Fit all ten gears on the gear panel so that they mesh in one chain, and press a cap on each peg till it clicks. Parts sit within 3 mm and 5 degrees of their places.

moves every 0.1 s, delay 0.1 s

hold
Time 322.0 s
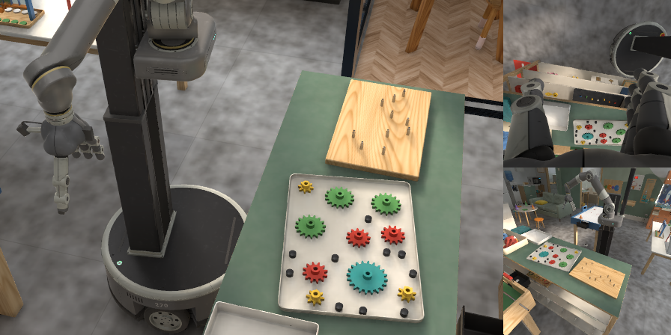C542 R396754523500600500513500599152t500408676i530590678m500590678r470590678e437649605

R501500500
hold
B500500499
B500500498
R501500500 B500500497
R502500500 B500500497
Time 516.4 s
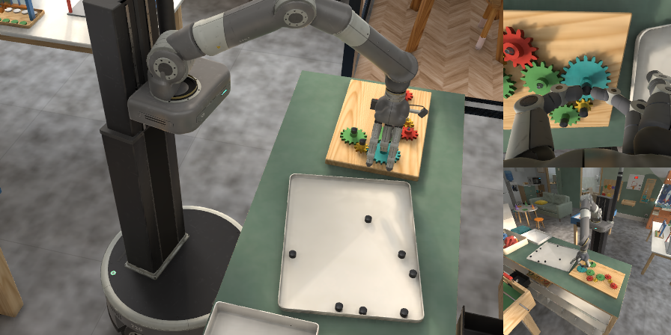C542 R604821629499600496467496406012t500481657i530608669m500516660r470608669e527693615

R499505500
R500505500
R500505500
R500505500
R500507500i500499501r500499501
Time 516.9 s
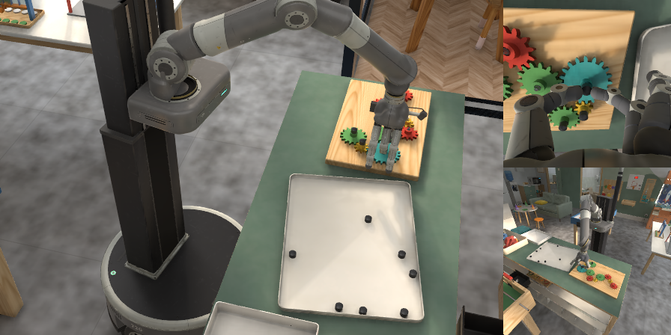C542 R604823629499600496467496406012t500481657i530608669m500516659r470608669e528694615

R500508500
R500500500
hold
hold
hold
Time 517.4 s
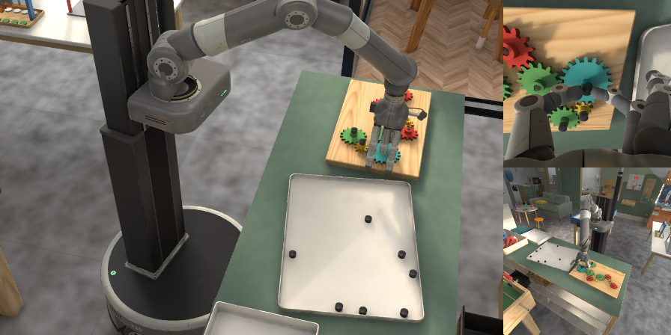C542 R604823629499600496467496406012t500481657i530607670m500516659r470607670e528694615

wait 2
R501500499m500496499r500501500
R501499499t500501500m500498499
Rt500499500m500501500r500499500
Rt500498500m500502500r500499500
Rm500503500
R500499500i500501499r500502499
Rt500499500i500509494r500509494
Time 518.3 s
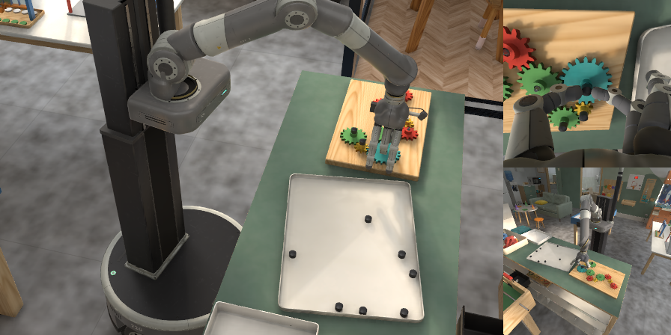C542 R604823628499600496467496406016t500479657i530607670m500518660r470607670e528694615

R499494500i500513491m500501500r500513491
R499487499t500499501i500513490r500513490
R495480494500499500500i500509493r500510492
R490477487i500506495r500506495
R481481475500497500500r500504497
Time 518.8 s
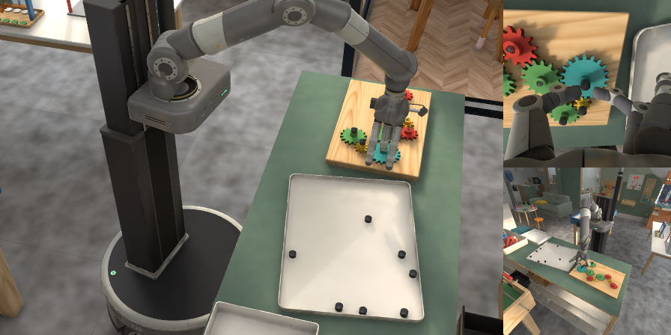C542 R603817627499600496467496406018t500478658i530622659m500519660r470622659e524688614

R473487464500496500500
R469492459500496501500i500501499
R468495458500495501500e477483475
R467498458500495501500
R467499457500496501500
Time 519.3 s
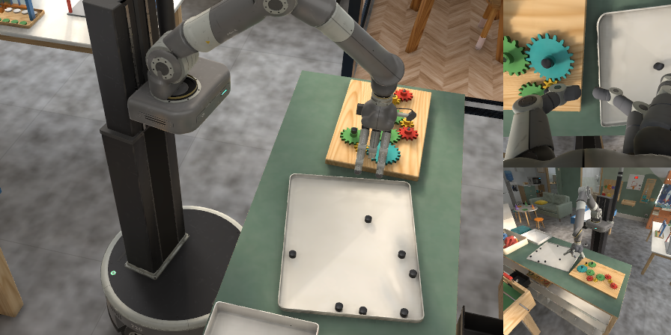C542 R587811607499600496475496403018t500478658i530624657m500519660r470625657e511677602

R468500458500496500500
R468500458500495500500
R467500458500495501500e478492478
R467500457500496501500
R468500458500496500500
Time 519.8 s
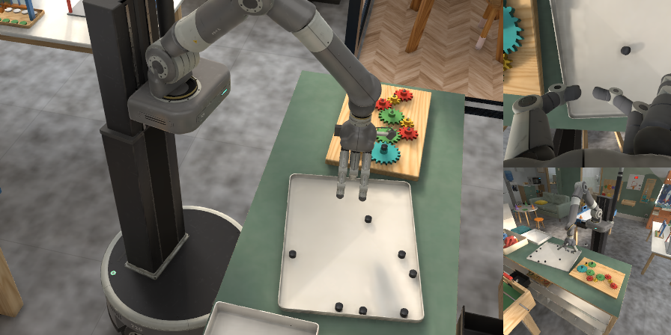C542 R569811583500600496484496401018t500478658i530625657m500519660r470625657e499671591

R468500458500496500500
R467500458500496501500
R467500458500495501500
R467500458500495500500e476498481
R468500457500496500500e476500480
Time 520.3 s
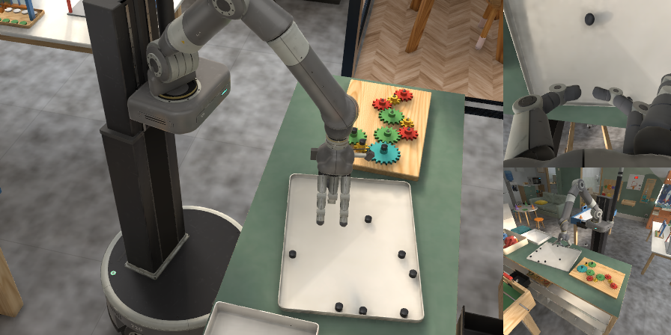C542 R551811560500600496493496400018t500478658i530625657m500519660r470625657e486669582

R468502457500496500500e478502481
R468505459500496500500e480503482
R469510461500496501500e483506481
R472514463499496501500
R478519471499497500500
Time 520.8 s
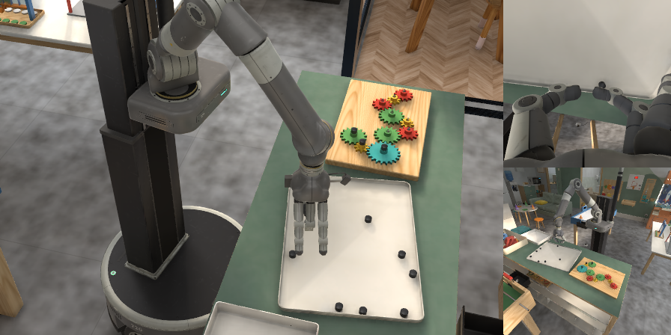C542 R533814538500600497501497400018t500478658i530625657m500519660r470625657e476672571

R485521480500498500500
R491520489500499500500
R496517495
R499510498
hold
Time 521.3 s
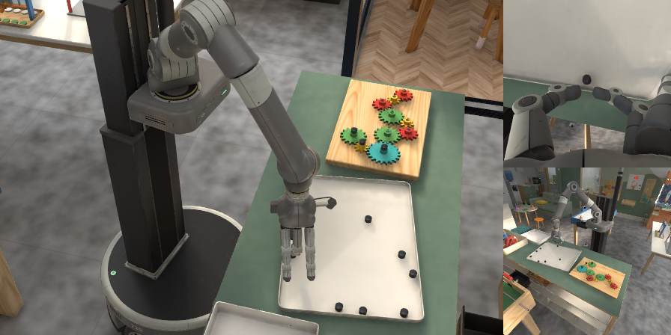C542 R527825530500600497504497400018t500478658i530625657m500519660r470625657e476678565

R500500500
R500500500
hold
R500500500
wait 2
R500505500
R500511500
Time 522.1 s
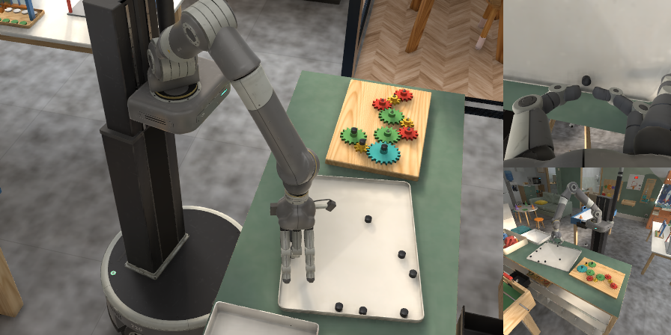C542 R527825530500600496504496400018t500478658i530625657m500519660r470625657e476678565

R500515500
R500515500
R500512500
R499509500
hold
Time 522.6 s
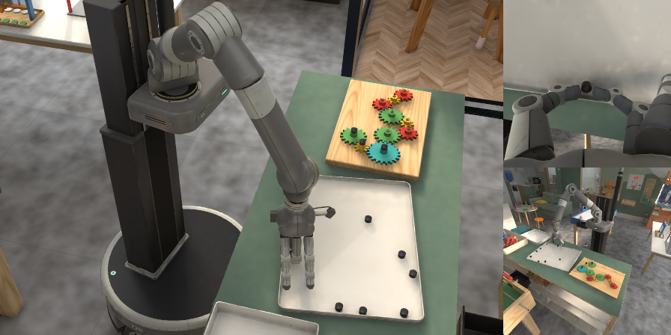C542 R527832530500600496504496400018t500478658i530625657m500519660r470625657e479683562

R500501500
hold
hold
Rt500505500m500496500
R500501500
Rt500505500m500496500
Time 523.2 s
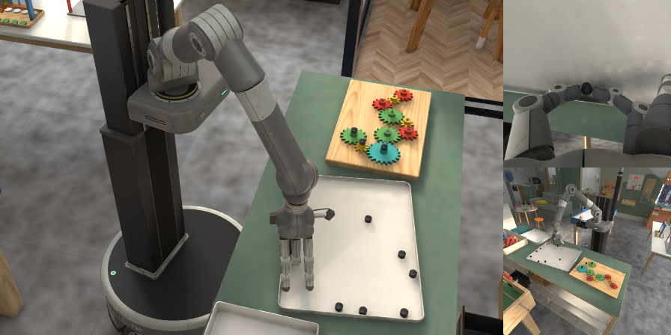C542 R527833530500600496504496400013t500481658i530625657m500517660r470625657e479683562

R500501500t500501500m500499500
Rt500500499i500499501m500497499r500499501
Rt500502498i500494505m500495498r500495504
Ri500493506r500493506
Ri500493506r500493506
R500500501i500492506r500492506
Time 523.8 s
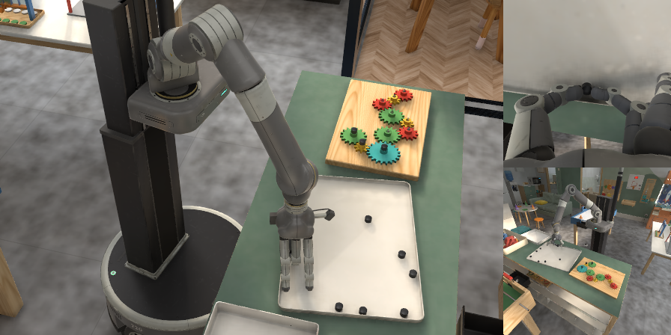C542 R527833529500600496504496400012t500481658i530619662m500517660r470619662e480683562

R500495500
R501487500
R502476502t500503499i500495503m500495498r500495503e489486508
R503468506500499500500t500504498i500493504m500494497r500493504e488481512
R510464515i500492505m500493497r500492505e492478518
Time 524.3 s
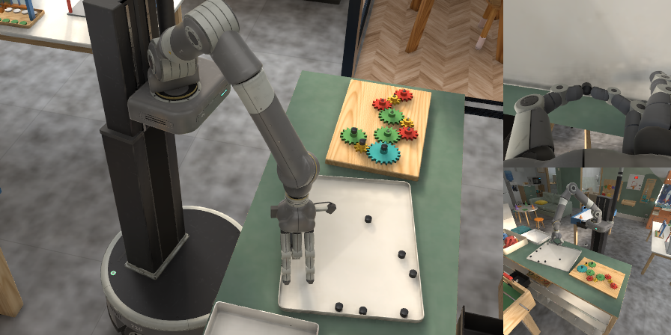C542 R528824531500600496505496400012t500481658i530610668m500516660r470610668e476677566

R518465526500499500500t500505498i500492505m500492497r500492505
R524473536500498501500i500492505r500492505
R528482541500497501500i500492504m500492496r500492504
R530491543501497500500
R531495544501497500500
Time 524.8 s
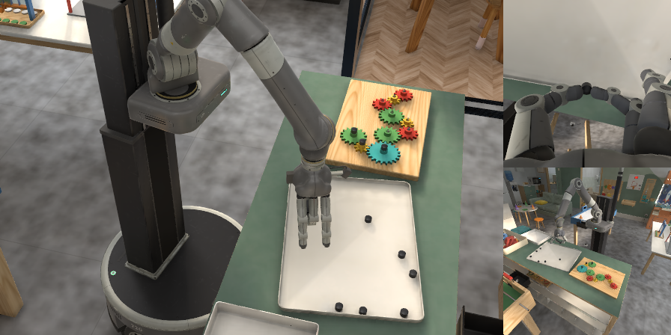C542 R541811550501600496509496400012t500481658i530598675m500516660r470598675e480668578

R530498545i500497501r500497501e519500514
R531500546500498500500e519502513
R531500545500497500500
R531500545501497500500
R531500545501497500500
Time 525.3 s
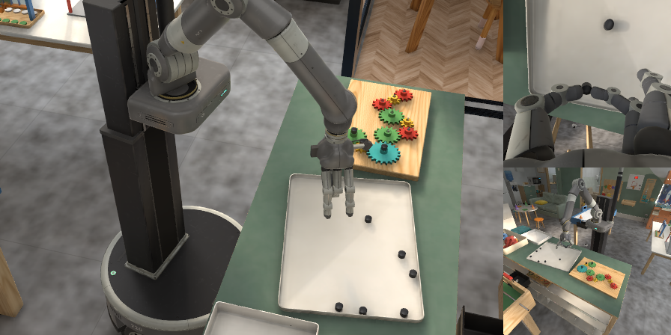C542 R558810575500600496513496401012t500481658i530595676m500516660r470595676e491669587

R530500545500497499500
R530500545500497499500
R530500545500497500500e522508515
R531500544500497500500e522510515
R531500544e522511517
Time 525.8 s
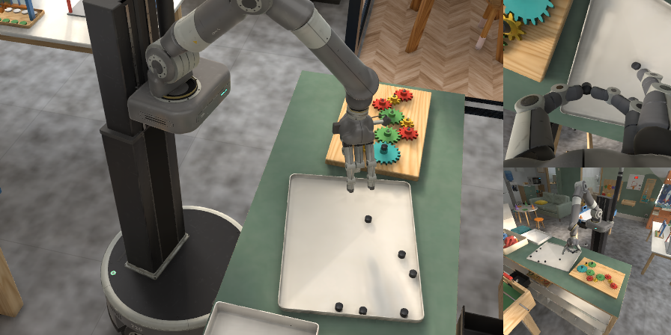C542 R575811599500600496519496402012t500481658i530595676m500516660r470595676e504673596

R530500545500497499500e522512519
R530500546500497499500e522513520
R531499545500497499500e522514520
R531500545500497500500
R530501545501497500500
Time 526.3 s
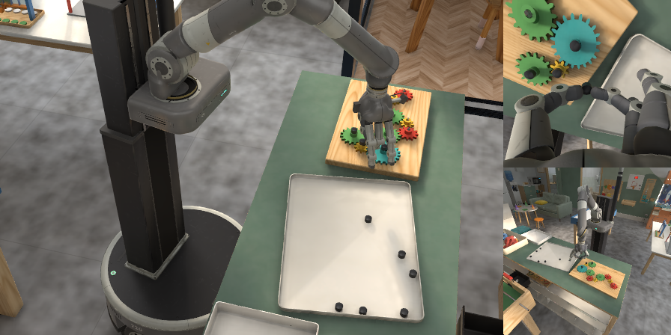C542 R593810624501600496524496403012t500481658i530595676m500516660r470595676e517681607

R530502545501498499500
R529504543500498499500
R527507540500497499500
R523511533
R517514524500499499500e515522514
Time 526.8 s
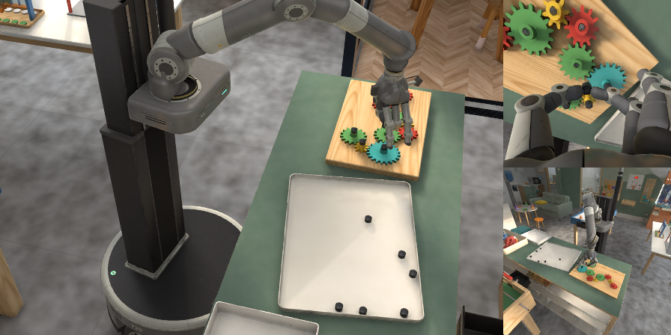C542 R608814647501600496528496404012t500481658i530595676m500516660r470595676e528693621

R509515514500499499500e512518507
R504514505
R501509500
hold
hold
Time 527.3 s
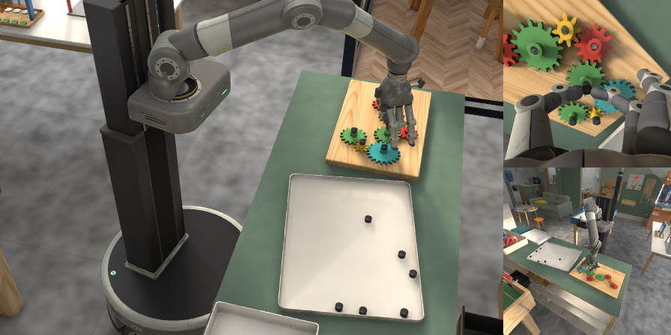C542 R611820650502600496528496404012t500481658i530595676m500516660r470595676e531698622

hold
R500500500
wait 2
R500501500
R500503500
R500504500
R500505500
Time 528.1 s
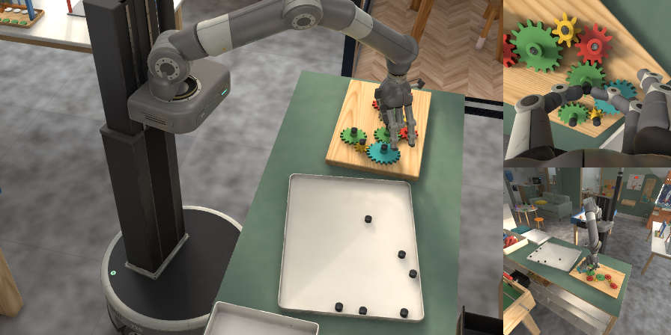C542 R611821651502600496528496404012t500481658i530595676m500516660r470595676e532699622

R500505500
R500505500
R500504500
R500504500
R500506500
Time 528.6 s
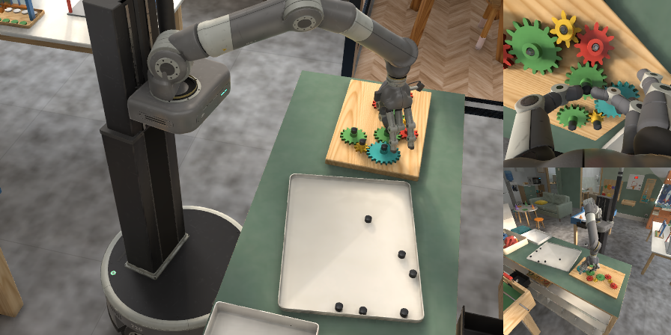C542 R611823651502600496528496404012t500481658i530595676m500516660r470595676e532700623

R500508500500500501500
R500508499
R501500500500500500500
hold
R500501500
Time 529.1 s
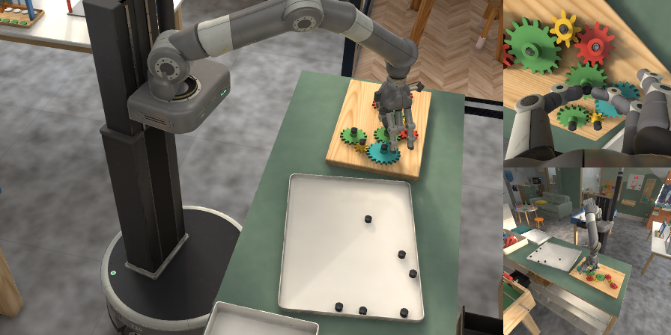C542 R611823651502600497528496404012t500481658i530595676m500516660r470595676e532700623

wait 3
R500500500t500503499m500493497
R500499500t500501499m500498499
Rt500499500m500501500
R500499500t500498500m500503500
Rt500497500
Ri500510495r500510495
R500499500i500516491r500517491
R500493500i500517491m500501500r500517491
R500487498i500516490r500516489
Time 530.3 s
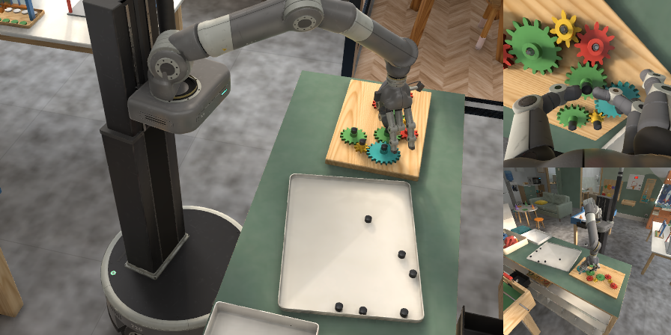C542 R611822651502600497528496404017t500478658i530606670m500519660r470606670e532699623

R497481491i500513491r500514489
R494478482500501501500i500511491r500511491
R490480467500503501500
R486487455500503500500r500504497
R485493449500503500500
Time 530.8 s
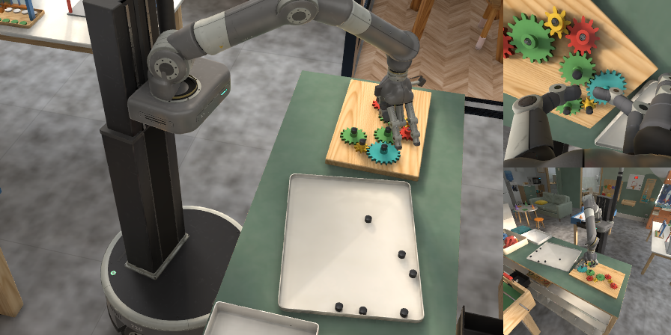C542 R607812640501600496526496404018t500478658i530623658m500520660r470623658e525690616

R485496448500504501500i500501499e486489471
R484499449500504501500
R484500448500504500500
R484499448500504500500
R484500448500503501500
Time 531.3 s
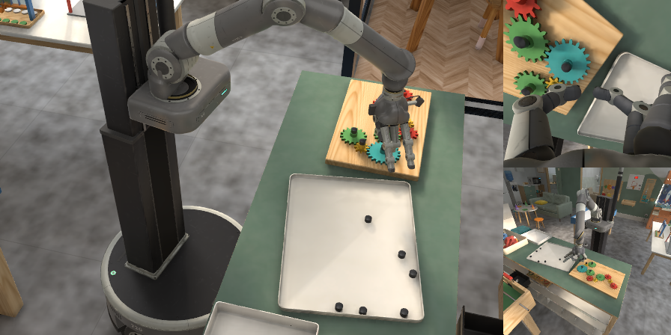C542 R598811611501600496519496402018t500478658i530624657m500520660r470625657e517684601

R484500448500503501500e486497475
R485501448500504500500e486499475
R484502448500504500500e487500477
R484504449500503501500e488502478
R485509451500503500500e491505478
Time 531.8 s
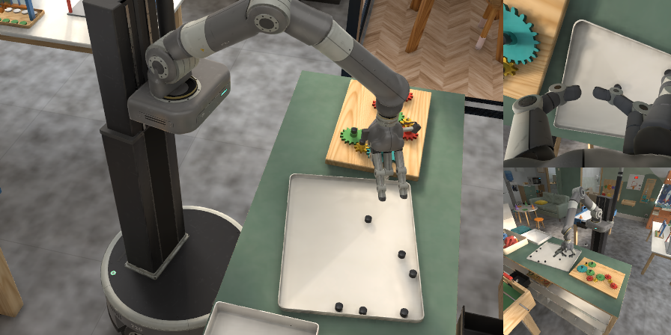C542 R590812583501600496513496401018t500478658i530624657m500520660r470625657e510683588

R486514454499503500500e493509479
R489519463499503500500e498512482
R493522474500502500500
R496521485
R497517493
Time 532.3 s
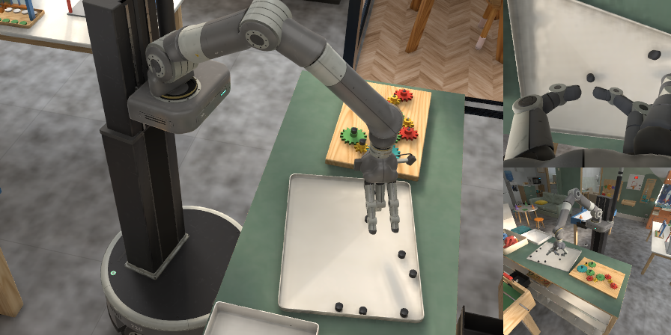C542 R584821563500600497508497400018t500478658i530625657m500520660r470625657e509690579

R499509498
R500504500
hold
hold
hold
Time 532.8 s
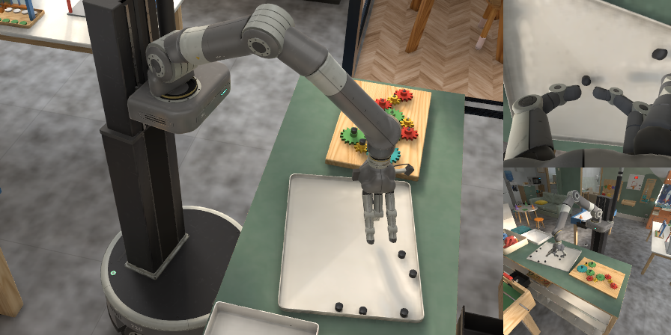C542 R583825562500600496508496400018t500478658i530625657m500520660r470625657e509691578

R500505500
R500511500500501500500
R500515500
R500516500
R500513500
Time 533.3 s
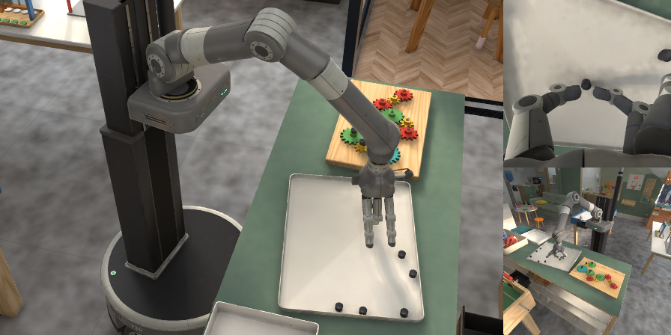C542 R583831562500600496507496400018t500478658i530625657m500520660r470625657e512695578

R500508500
R500504500
hold
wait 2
Rt500505500m500495500
R500501500
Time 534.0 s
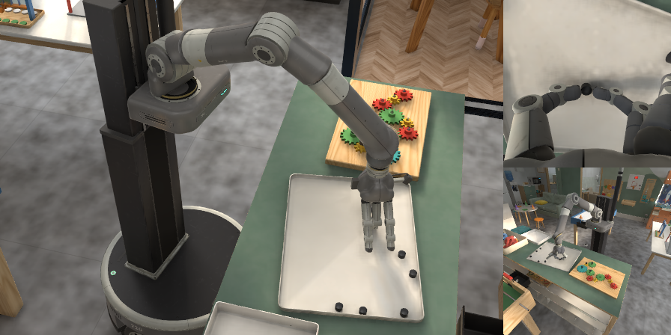C542 R583833562500600496507496400018t500478658i530625657m500520660r470625657e512696578

R500502500m500495500
Rt500499500m500499500
Rt500501499i500499501m500497498r500498502
Rt500502498i500494505m500495497r500494505
Ri500493506m500495498r500493506
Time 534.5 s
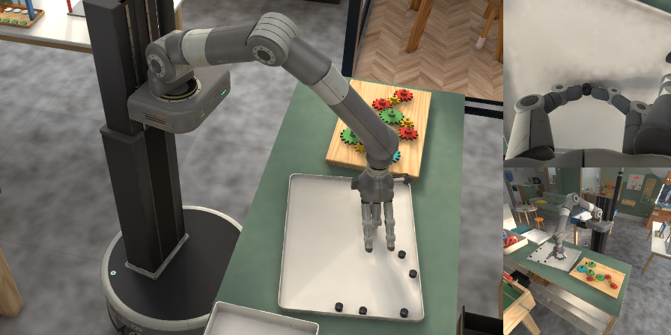C542 R583833561500600496507496400013t500481658i530623658m500517660r470623658e512697578

Ri500492506r500493506
R499500500t500503499i500492506m500494498r500492506
R499495501t500504498i500492506m500493497r500492506
R500487501i500492505m500492497r500493505
R501475502t500505498i500492505r500492505
